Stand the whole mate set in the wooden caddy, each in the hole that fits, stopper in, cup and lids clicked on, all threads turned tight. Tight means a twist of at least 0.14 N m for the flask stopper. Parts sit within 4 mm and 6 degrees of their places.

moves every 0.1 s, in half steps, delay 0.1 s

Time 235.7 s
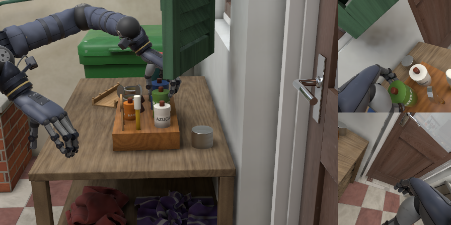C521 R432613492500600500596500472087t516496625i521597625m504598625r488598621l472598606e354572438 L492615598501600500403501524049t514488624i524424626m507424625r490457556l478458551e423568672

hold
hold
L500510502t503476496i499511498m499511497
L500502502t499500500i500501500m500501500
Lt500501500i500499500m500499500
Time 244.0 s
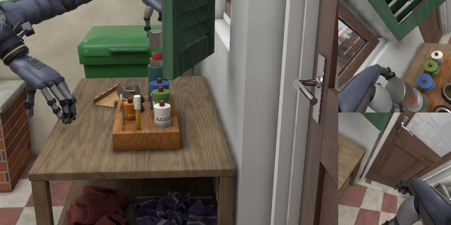C521 R433593492500600500596500472087t516496625i521597625m504598625r488598621l472598606e354551438 L490578639500600499412501547058t515491624i524418625m507418625r490457556l478459551e405554691

L496520501
hold
L500500500
hold
hold
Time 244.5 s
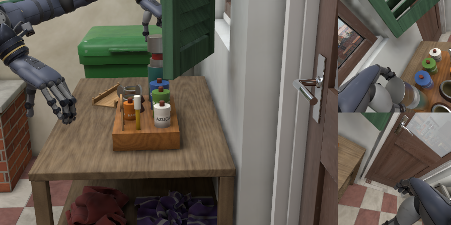C521 R433593492500600500596500472087t516496625i521597625m504598625r488598621l472598606e354551438 L489582639500600500412500547058t515491624i524418625m507418625r490457556l478459551e403556692

L504504497503502504500
L506508497505502505500
L506508497505500507500
L506508497505498507500
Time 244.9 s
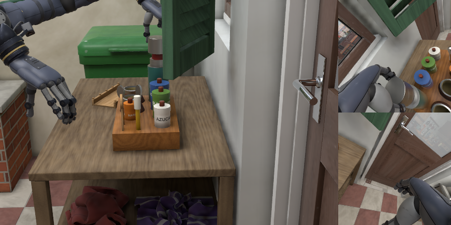C521 R433593492500600500596500472087t516496625i521597625m504598625r488598621l472598606e354551438 L489583639497600502412496548058t515491624i524418625m507418625r490457556l478459551e405555691

L506510497507500507500
L508510497507500507500
L507510495505500507500
L504510497
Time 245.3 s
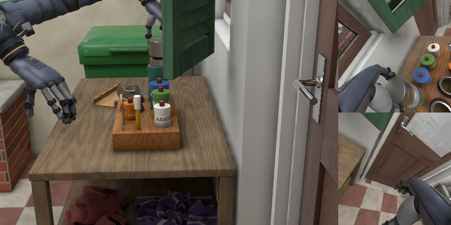C521 R433593492500600500596500472087t516496625i521597625m504598625r488598621l472598606e354551438 L491585638491599506413489547058t515491624i524418625m507418625r490457556l478459551e408554688

L502508500
L498508502
L498508500
L496508501
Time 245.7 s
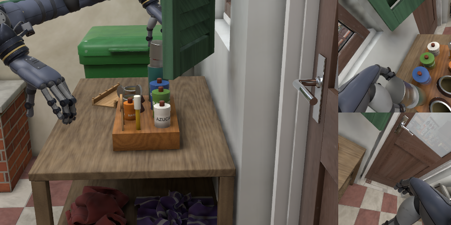C521 R433593492500600500596500472087t516496624i521597625m504598625r488598621l472598606e354551438 L491587638490599507413488547058t515491624i524418625m507418625r490457556l478459551e409554688

L494506503t500477497
L494506503500500498500
L494506503497500494500
L494508503495500491500
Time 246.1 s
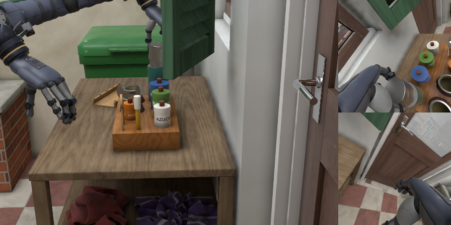C521 R433593492500600500596500472087t516496625i521597625m504598625r488598621l472598606e354551438 L490589639492600506413490547058t515491624i524418625m507418626r490457556l478459551e407555689

L494510503492500489500
L496510503494500489500
L498508502495500491500
L498510500
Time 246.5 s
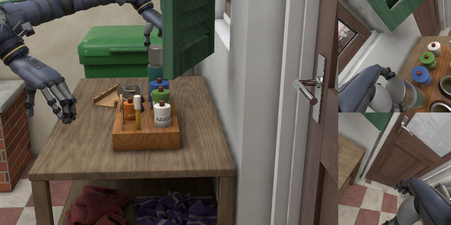C521 R433593492500600500596500472087t516496625i521597625m504598625r488598621l472598606e354551438 L489591639499600502412498548058t515491624i524418625m507418626r490457556l478459551e404558692

L498510498
L500508500
hold
hold
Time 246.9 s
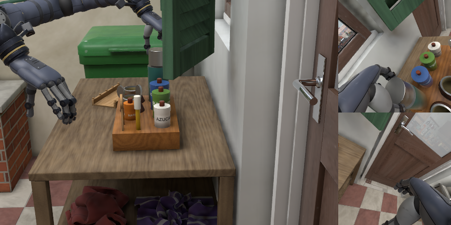C521 R433593492500600500596500472087t516496624i521597625m504598625r488598621l472598606e354551438 L489593639500600501412500548058t514491624i524418625m507418626r490457556l478459551e402559693

Lt501476497i499512499m499513497
Lt502462491i498519497m499519494l500500501
L500500500t504454487i498524496m499524492
L500504500
L500508500t504453486i498525495
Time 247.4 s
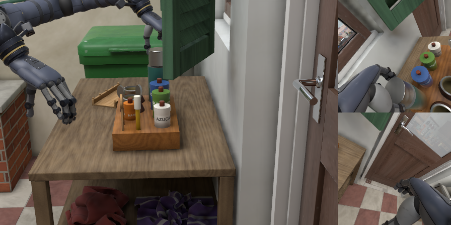C521 R433593492500600500596500472087t516496625i521597625m504598625r488598621l472598606e354551438 L489593639500600501412500548057t515490624i524418625m506419625r490457556l478459551e402559693

L500510500m500524493l500500499
L500510500
L500514500
L500518500
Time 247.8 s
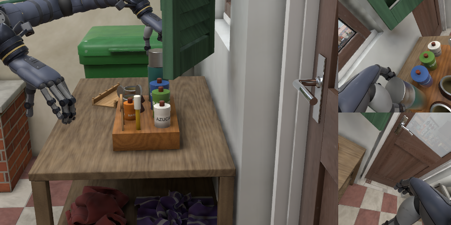C521 R432593492500600500596500472087t516496624i521597625m504598625r488598621l472598606e354551438 L489594639501600501412500548057t515490624i524419625m506419625r490457556l478459551e402559693

L500522500
L500526500
L500530502e494498503
L500534502
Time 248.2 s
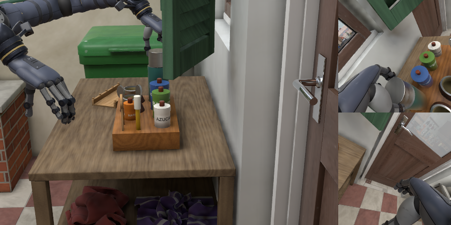C521 R432593492500600500596500472087t516496625i521597625m504598625r488598621l472598606e354551438 L489595639502600501412501548057t514490624i524419625m506419625r490457556l478459551e402559693

hold
L500532502
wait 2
L500516502t503467494i498515498m500515497
L500502502t501492500i500504500m500504500
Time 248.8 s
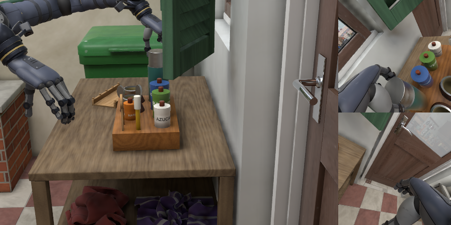C521 R432593492500600500596500472087t516496625i521597625m504598625r488598621l472598606e354551438 L489595639502600500412502547056t513491624i524419625m506420624r490457556l478459551e402558694

L500500500t500501500i500499500m500499500
Lt500502500i500498500m500498500
L498500500t500502500i500496500m500496500
Lt500505499i500495500m500495500r500500501l500500501
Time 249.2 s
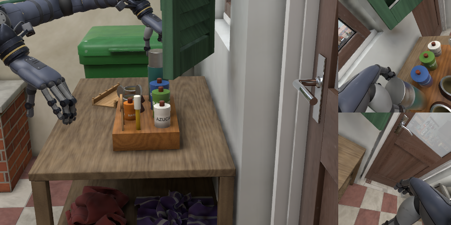C521 R433593492500600500596500472087t516496625i521597625m504598625r488598621l472598606e354551438 L489595639501600501412500548061t513494624i524418625m506418625r490457556l478459551e402558693

Lt501510499i500487500m500486500r500500503l501501503
Lt501508500i499490500m500489500r500501504l501503504
Lt501504500m500494500r500502507l501501504
L501490504r500501504
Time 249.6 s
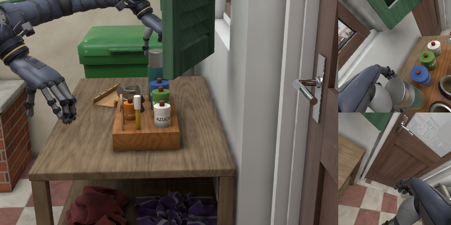C521 R433593492500600500596500472087t516496625i521597625m504598625r488598621l472598606e354551438 L489595639500600501412500548081t514502624i524406625m506406625r490458559l478460553e402558693

L503478510t501499500r500499503l501500502
L508456525r500500502l500500502
L512440543
L520448570l500500502
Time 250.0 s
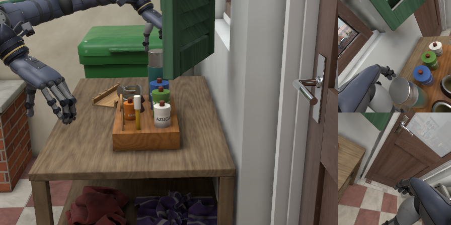C521 R433593492500600500596500472087t516496625i521597625m504598625r488598621l472598606e354551438 L491588643500600501412500548082t515502624i523405625m506405625r490459564l478461557e402557693

L525468591t500499500r500501501
L529490605r500501501l500500502
L531506609r500500501
L528512599r500500501l501500501e505494495
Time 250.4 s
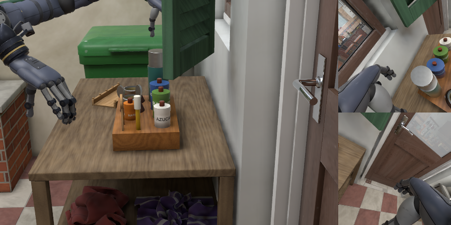C521 R433593492500600500596500472087t516496625i521597625m504598625r488598621l472598606e354551438 L495582660500600501412500548081t515501624i523405625m506405625r490460565l478461559e402557693

L523510580
L512504545
hold
hold
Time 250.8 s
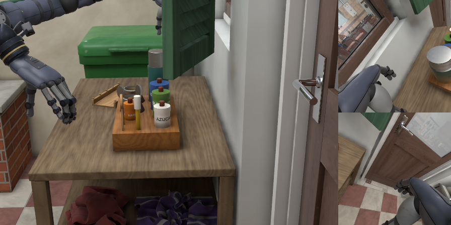C521 R433593492500600500596500472087t516496625i521597625m504598625r488598621l472598606e354551438 L500584678500600500412500548081t515501624i523405625m506405625r490460566l479461560e404556692

hold
hold
hold
hold
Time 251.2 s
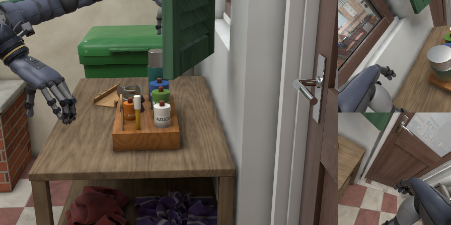C521 R433593492500600500596500472087t516496624i521597625m504598625r488598621l472598606e354551438 L500584678500600501412500548081t515501624i523405625m506405625r490460566l479461560e404556692

hold
hold
hold
hold
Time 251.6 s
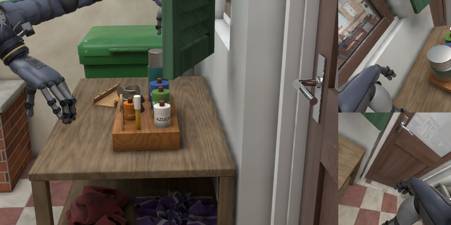C521 R433593492500600500596500472087t516496624i521597625m504598625r488598621l472598606e354551438 L500584678500600501412500548081t515501624i523405625m506405625r490460566l479461560e404556692

hold
hold
hold
hold
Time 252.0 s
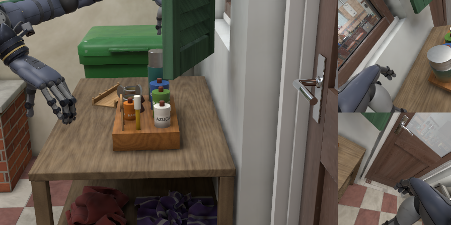C521 R433593492500600500596500472087t516496625i521597625m504598625r488598621l472598606e354551438 L500584678500600501412500548081t515501624i523405625m506405625r490460566l479461560e404556692

done
